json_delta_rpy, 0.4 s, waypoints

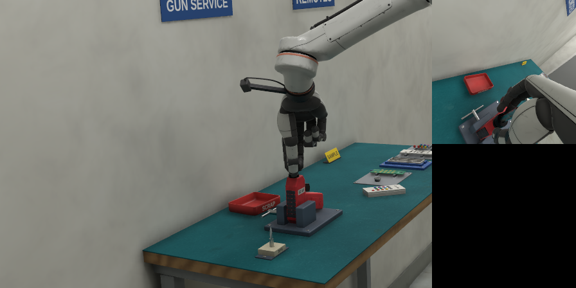R 582 -2 933, 1 1 -100, 50 -87 -1, 34, tips 21 38 177, 34 94 178, 9 94 178, -14 57 94, -31 56 84. Base. Camera -253 1314 1305, 62 -76 -20, -78 -62 -7

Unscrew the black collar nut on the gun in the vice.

{"arm": {"position": {"x": 1.0, "y": -0.3, "z": -0.9}, "rotation": {"roll": -1.0, "pitch": 0.6, "yaw": -47.9}, "thumb": {"thumb_x": 0.2, "thumb_y": -0.3, "thumb_z": 0.1}, "ring": {"ring_x": 0.0, "ring_y": 0.0, "ring_z": 0.2}, "little": {"little_x": 0.6, "little_y": 0.1, "little_z": -0.7}}, "base": {"forward": -0.1, "left": 0.0, "turn_left": 0.0}}
